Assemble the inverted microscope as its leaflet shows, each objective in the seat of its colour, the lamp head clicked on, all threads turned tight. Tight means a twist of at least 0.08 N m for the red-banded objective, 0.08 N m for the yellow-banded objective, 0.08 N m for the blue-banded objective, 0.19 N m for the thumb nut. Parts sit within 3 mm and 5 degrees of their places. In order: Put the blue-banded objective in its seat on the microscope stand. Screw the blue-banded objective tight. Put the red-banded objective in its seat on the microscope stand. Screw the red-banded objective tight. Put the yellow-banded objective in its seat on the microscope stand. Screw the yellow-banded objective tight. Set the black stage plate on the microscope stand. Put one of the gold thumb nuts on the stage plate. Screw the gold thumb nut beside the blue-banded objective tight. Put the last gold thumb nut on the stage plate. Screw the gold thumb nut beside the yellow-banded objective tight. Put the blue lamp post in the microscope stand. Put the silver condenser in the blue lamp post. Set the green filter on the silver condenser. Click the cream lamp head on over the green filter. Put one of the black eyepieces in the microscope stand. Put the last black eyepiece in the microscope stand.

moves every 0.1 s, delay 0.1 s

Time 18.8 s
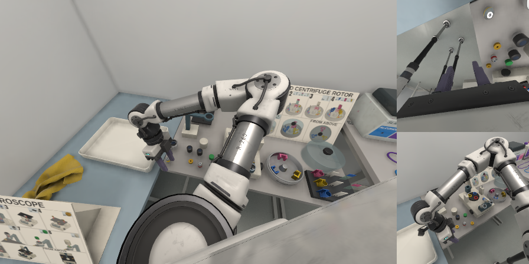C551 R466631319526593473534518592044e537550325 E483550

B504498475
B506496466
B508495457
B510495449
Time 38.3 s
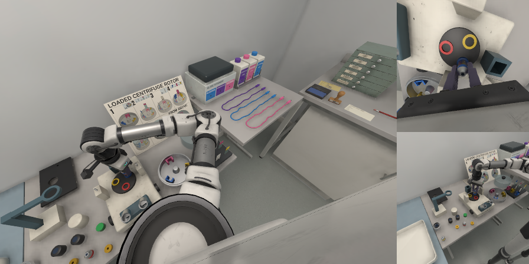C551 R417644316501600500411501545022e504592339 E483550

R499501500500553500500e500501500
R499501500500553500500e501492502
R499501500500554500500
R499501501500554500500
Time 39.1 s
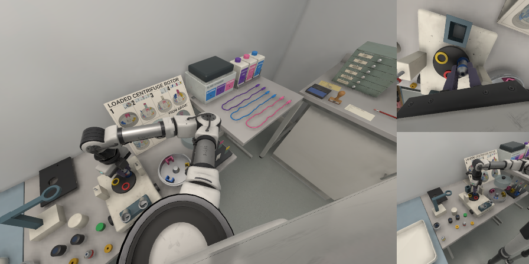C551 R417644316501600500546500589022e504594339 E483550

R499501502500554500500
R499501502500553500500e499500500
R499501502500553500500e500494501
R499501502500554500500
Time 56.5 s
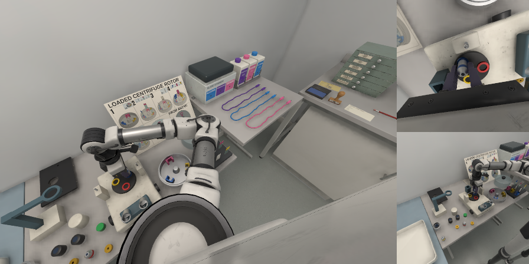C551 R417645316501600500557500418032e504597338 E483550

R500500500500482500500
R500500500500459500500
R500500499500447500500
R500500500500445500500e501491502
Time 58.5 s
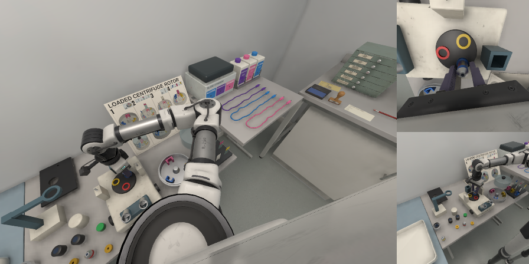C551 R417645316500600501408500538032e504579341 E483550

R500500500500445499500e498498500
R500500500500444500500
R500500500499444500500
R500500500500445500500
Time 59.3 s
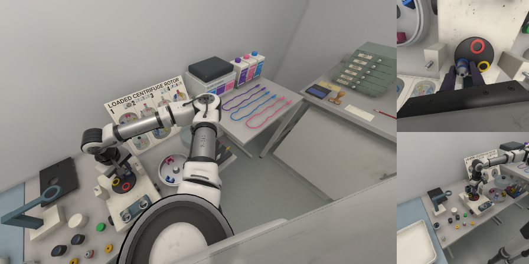C551 R417645316500600500470500405032e504575341 E483550

R500500500500463500500
R500500500500485500500
hold
hold
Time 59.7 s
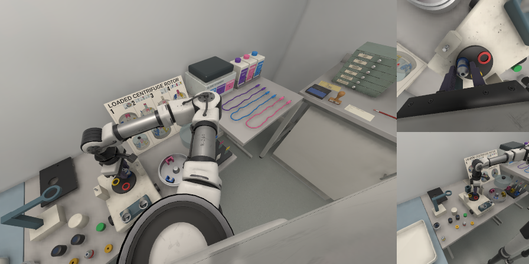C551 R417645316500600500513500401032e504574341 E483550

R500500500500500500468
hold
hold
hold
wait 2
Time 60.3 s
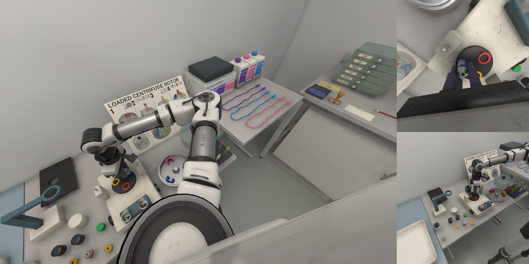C551 R417645316500600500513500401023e504574341 E483550

R500500500500502500500
R500500500500519500500e500504500
R500500500500541500500
R500500500500552500500
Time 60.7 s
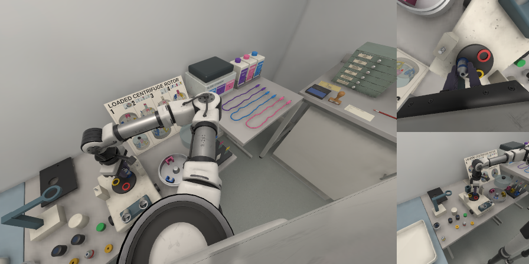C551 R417645316500600500493500400022e504575341 E483550

R500500500500555500500e500504500
R500500500500555500500
R500500500500555500500e501506500
R500500499500556500500
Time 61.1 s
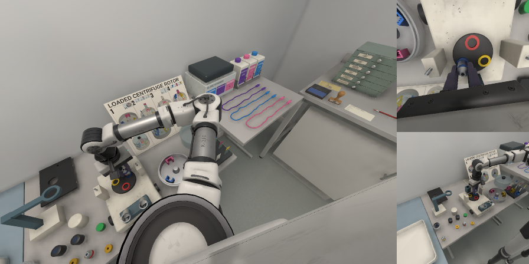C551 R417645316500600501423501436022e504576341 E483550

R500500499500556500500
R500500499500556500500e501506500
R499500499500556500500
R499500499500555500500
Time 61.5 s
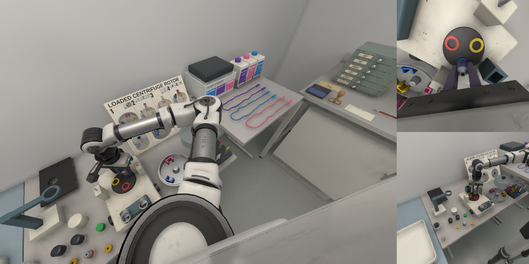C551 R417645316501600501403500525022e504579341 E483550

R499500499500555500500e501508500
R499500499500556500500
R499500500500556500500
R499500500500555500500
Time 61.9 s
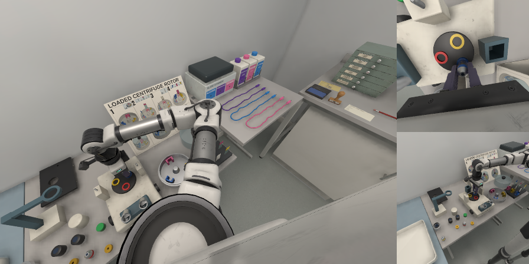C551 R417645316501600501444500583022e504581340 E483550

R498500500500555500500e501509500
R498500500500556501500
R498500500500556501500
R498500500500556500500e499510499
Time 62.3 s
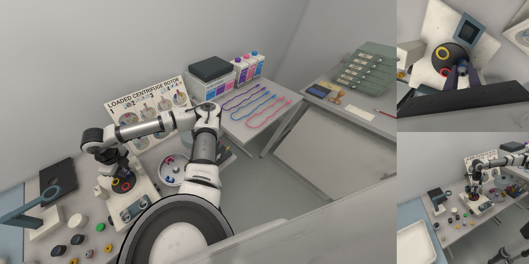C551 R418645316501600500523499597022e504584340 E483550

R498500501500556501500
R498500501500556501500
R499500501500555500500
R499500501501555500500e500511499
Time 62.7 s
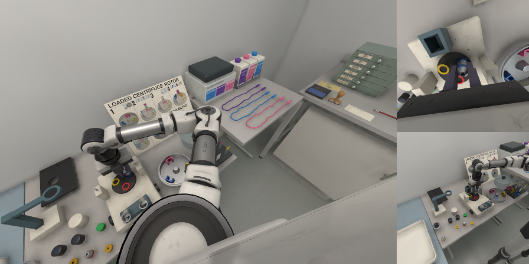C551 R417645316501600500592499540022e505588340 E483550

R499500501501556500500
R499500502501556500500
R499500502501556500500
R499500502501556500500e501512498
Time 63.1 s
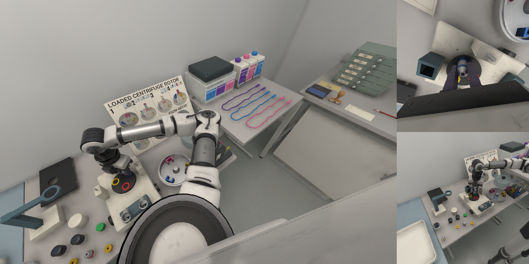C551 R417645316501600500595499469022e504592339 E483550

R500500502501554500500
R500500502501537500500
R500500501501516500500
hold
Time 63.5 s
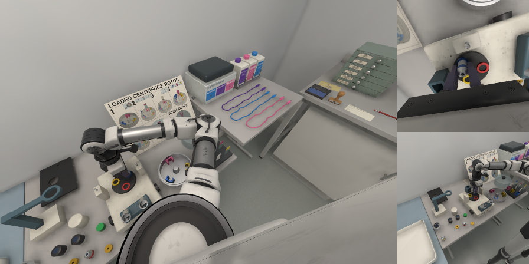C551 R417645316501600500557500418022e504596338 E483550

hold
R500500501500499500510
hold
R500500501501500500500
hold
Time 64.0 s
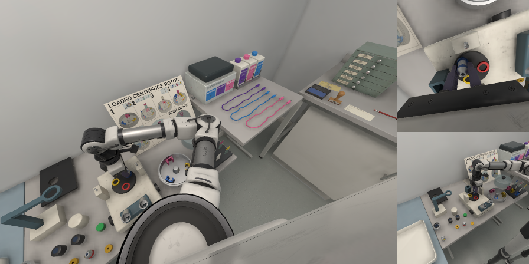C551 R417645316500600500557500418030e504596338 E483550

R500500500500498500500
R500500500500481500500
R500500500500460500500
R500500500500449500500
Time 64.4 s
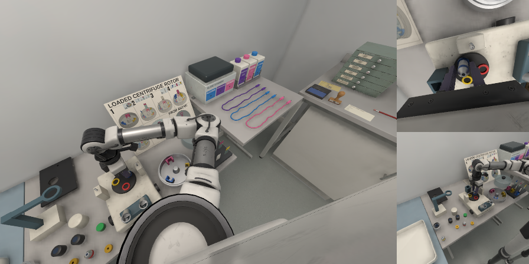C551 R417645316500600500578500438032e505594339 E483550

R500500500500446500500e501490502
R500500500500445500500
R500500500500445500500
R500500500500445500500
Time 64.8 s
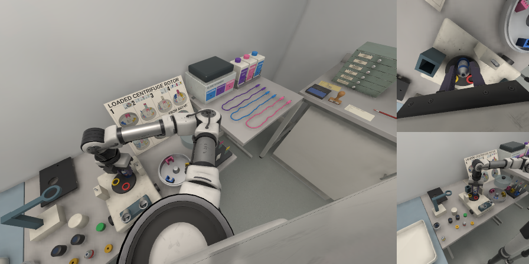C551 R417645316500600500599500514032e505589340 E483550

R500500500500445500500e500493501
R500500500500446500500
R500500499500446500500
R500500500500445500500
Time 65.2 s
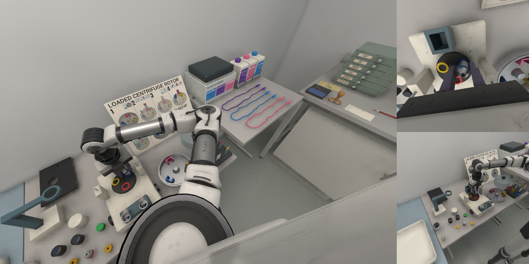C551 R417645316500600500566500575032e505587340 E483550

R500500500500445500500
R500500500500445500500e501494501
R500500500500445500500
R500500500500446500500
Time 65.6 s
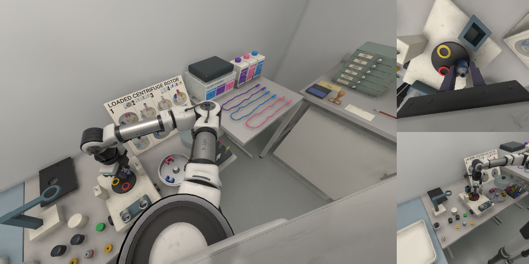C551 R417644316501600500480500598032e504582340 E483550

R500500500500447500500
R500500500500464500500
R500500500500485500500
hold
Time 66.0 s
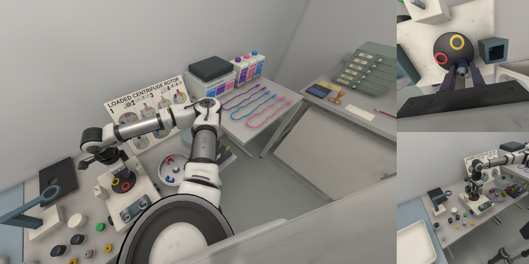C551 R417645316501600501433500574032e504580341 E483550

hold
R500500500500501500468
hold
R500500500500500500500
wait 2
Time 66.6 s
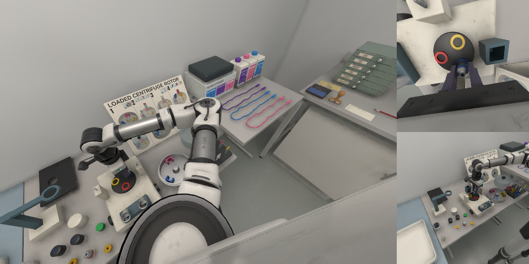C551 R417645316501600500433500574023e504580341 E483550

hold
R499500500500501500500
R499500500500518500500e501504500
R499500500500540500500
R500500500500552500500
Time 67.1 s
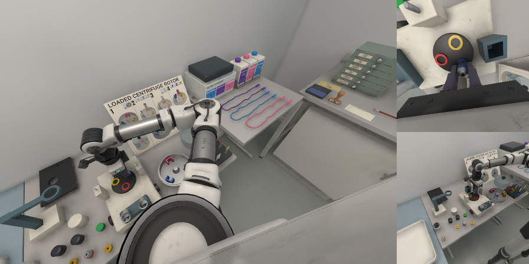C551 R417645316501600500448500585022e504581341 E483550

R500500500500555500500e500510499
R499500500500555500500
R499500500500555500500
R499500500500555500500
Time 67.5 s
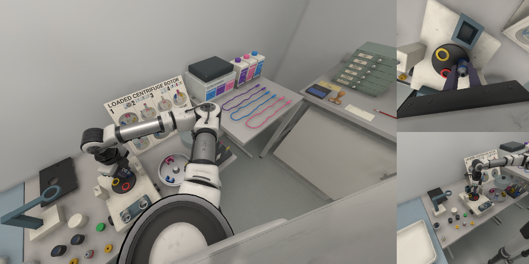C551 R417645316501600500536500593022e504585340 E483550

R500500500500554500500e502509499
R500500500500554500500
R499500500500555500500
R499500500500555500500e499512498
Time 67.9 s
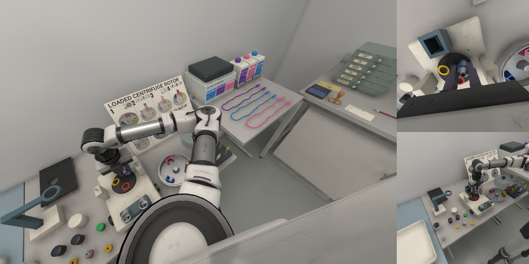C551 R417645316501600500593499538022e505588340 E483550

R499500500500554500500
R499500500500542500500
R499500500500527500500
R499500500500519500500
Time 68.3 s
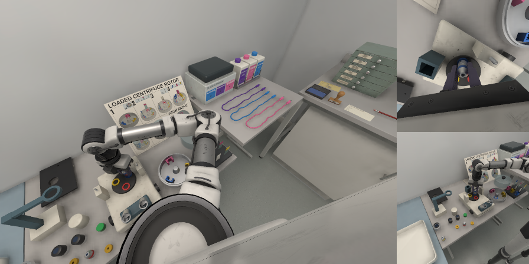C551 R417646316501600500598499481022e505592339 E483550

R499499500500517500500
R499499500500512500500
hold
hold
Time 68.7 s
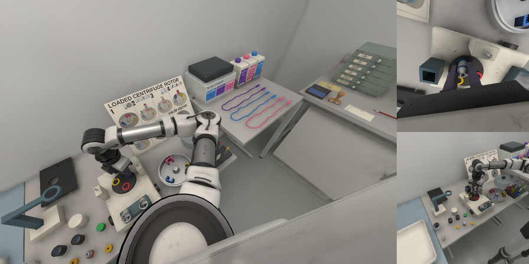C551 R417646316501600500592499462023e505593339 E483550

R500500500500500500500
hold
hold
hold
R500500500500500500522
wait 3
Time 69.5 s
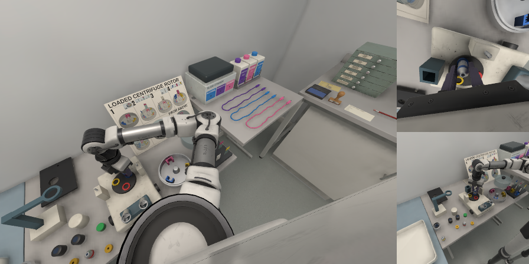C551 R417646316501600500592499462042e505593339 E483550

hold
R500495500
R499488500
R500479500500499500500
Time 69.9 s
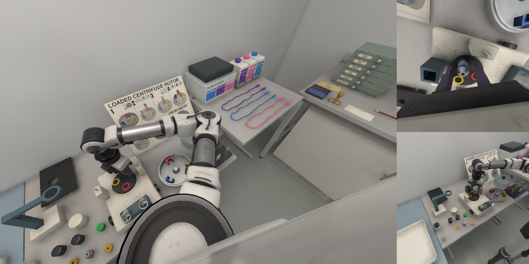C551 R417643316501600500592499462044e504592339 E483550

R501470500501497500500
R508466501500492500500e506475502
R518467503500486500500e520466500
R525474505500482500500e528473496
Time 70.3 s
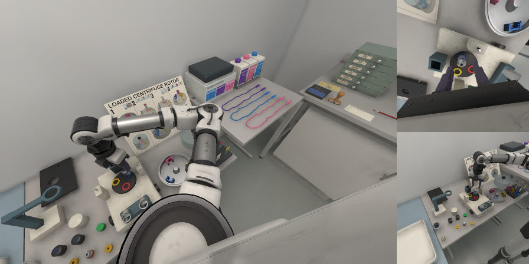C551 R421629317500600501596500473044e508581340 E483550

R529481505500481500500e530487493
R530488506500481500500e533493491
R531494507500481499500
R532496508499481499500
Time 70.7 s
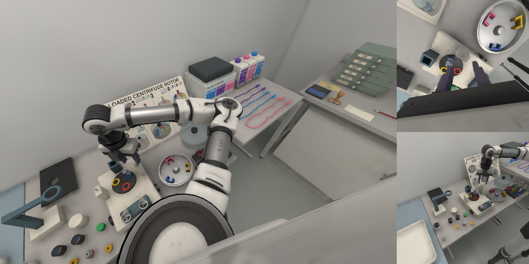C551 R432624319500600501600500498044e518577337 E483550

R533501508499481500500
R532503508500482500500
R530504507500484500500e533490482
R525503506500488499500
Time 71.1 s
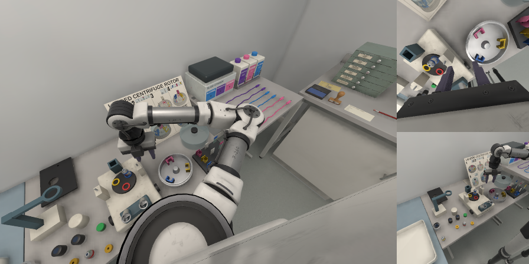C551 R447624323500600500596500528044e537577329 E483550

R519502505500492500500
R512502503500496500500
hold
hold
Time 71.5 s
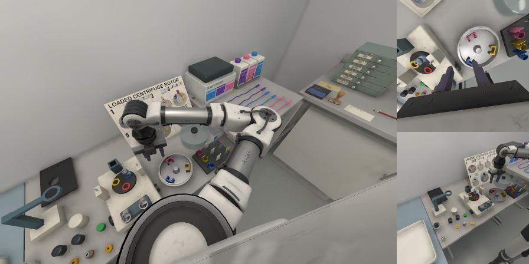C551 R453625324500600500594500535044e543577325 E483550

hold
B498501504
B492504516
B483508531
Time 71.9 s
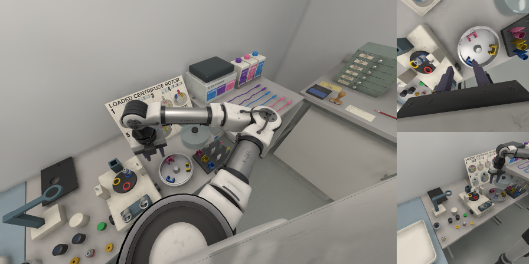C551 R453625324500600500594500535044e543576325 E483550

B475512545
B469515556
B465516564
B463516568
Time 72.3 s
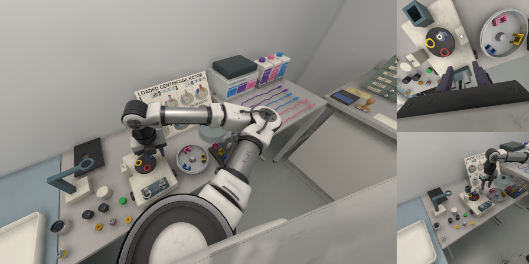C551 R453625324500600500594500535044e543576325 E483550

B463516568
B466515563
B470514555
B476511544
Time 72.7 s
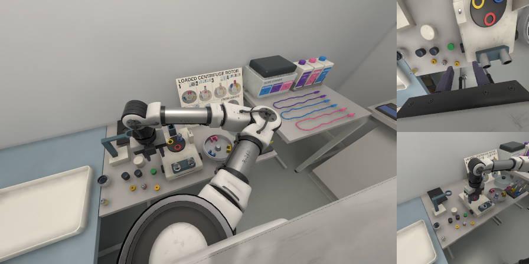C551 R453625324501600500594499535044e546577327 E483550

B484508530
B493504515
hold
hold
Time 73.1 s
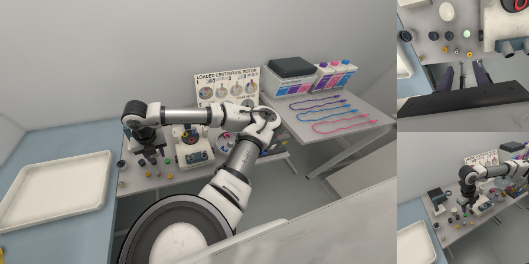C551 R453625324501600500594499535044e543576325 E483550

hold
hold
hold
hold
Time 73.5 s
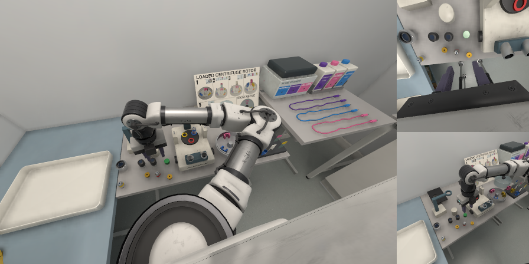C551 R453625324500600500594500535044e543576325 E483550

R497511499500494500500
R493524498500488500500
R490538496500479500500
R488546496500471500500
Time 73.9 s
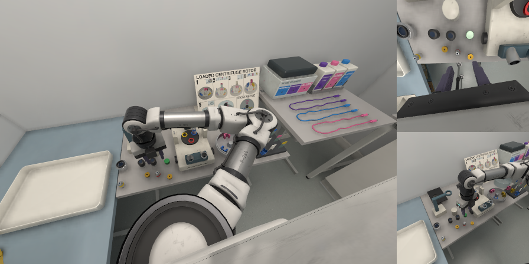C551 R451632324500600500589500546044e542579326 E483550

R489545496500471501500
R492538497500476501500
R495528498500483500500
R497519500500490500500
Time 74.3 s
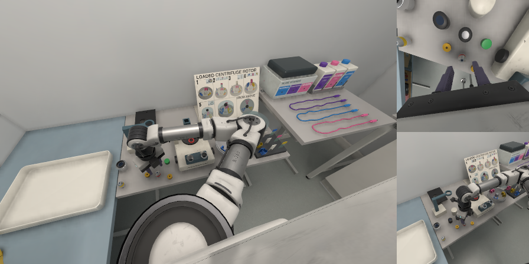C551 R447650322500600500564500577044e538587328 E483550

R498510500
hold
hold
hold
R501505500500500500500
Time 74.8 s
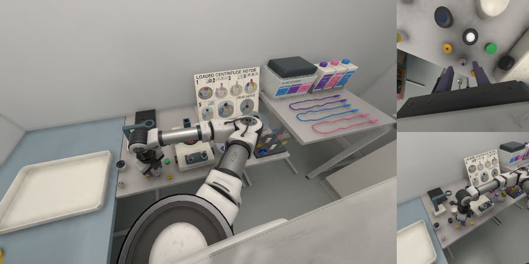C551 R447654322500600500559500581044e537589328 E483550

R501511499500499500500
R501516499
R500518500e499511498
R500517501e500511498
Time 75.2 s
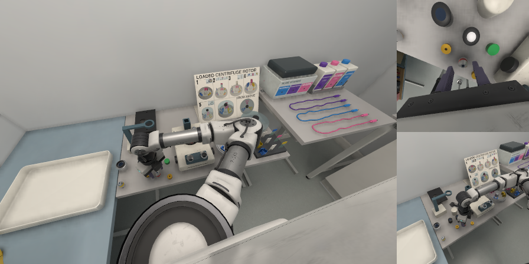C551 R447658322500600500559500581044e537591328 E483550

R500514500
R500509500
R500506500
hold
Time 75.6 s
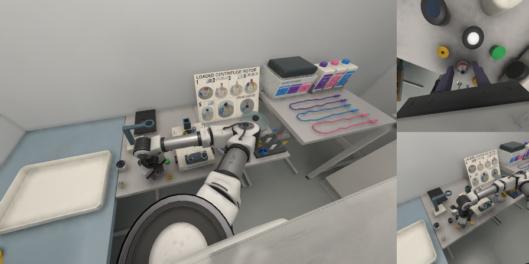C551 R447664322500600500559500581044e537594327 E483550

hold
hold
R500500500501500500460
R500500500501500500460
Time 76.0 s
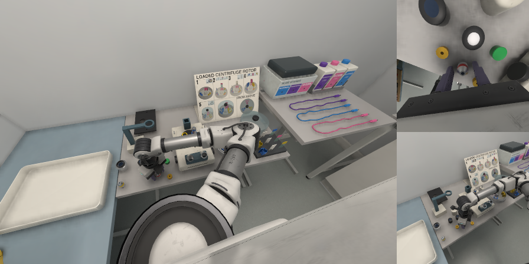C551 R447665322500600500559500581044e537595327 E483550

R500500500500500500460
hold
hold
R500500500500500500468
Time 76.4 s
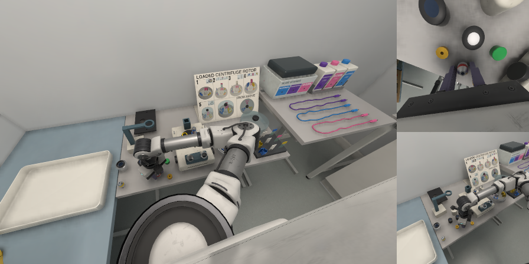C551 R447665322500600500559500581023e537594327 E483550

hold
hold
R500495500
R501487500500498500500
R505476504500494500500
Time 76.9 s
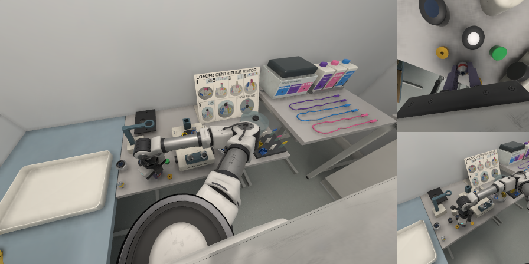C551 R447664322500600500558500581022e537593327 E483550

R511463510500488500500
R516459516500483500500
R520462520500481500500
R521468523500481500500e519482487
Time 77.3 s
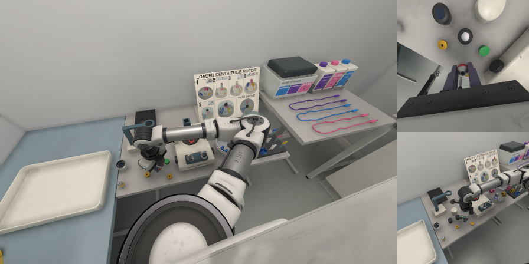C551 R452648327500600501541499591022e544581324 E483550

R521473525500482499500e517484488
R521477526500482499500e514486489
R521480526500481500500e515488488
R523483527500481500500
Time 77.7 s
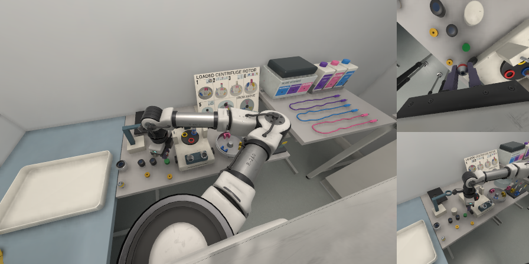C551 R460638336500600501518499598022e550577320 E483550

R524486529500481500500
R525491530500481500500
R528496531501481500500
R530505530501482500500
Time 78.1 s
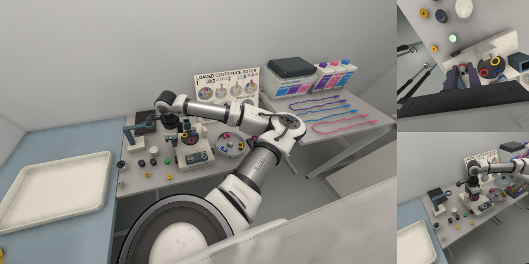C551 R471633349500600500490500599022e555574315 E483550

R531515529500482500500
R528522525500484499500
R521524517501487499500
R512520509501492500500
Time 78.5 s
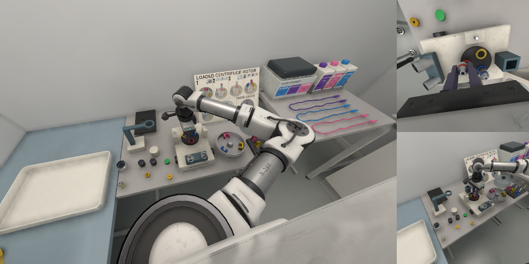C551 R484638361500600500465500594022e559577311 E483550

R504513503500496500500
R500507501
hold
hold
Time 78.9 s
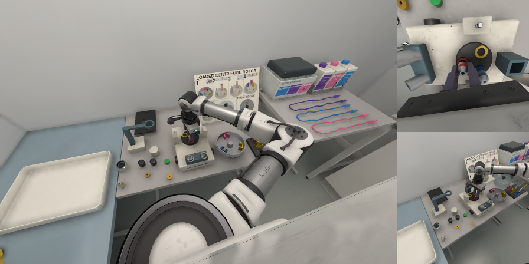C551 R487645363500600500457500590022e560579310 E483550

hold
R501502500
R502505499
R502506499
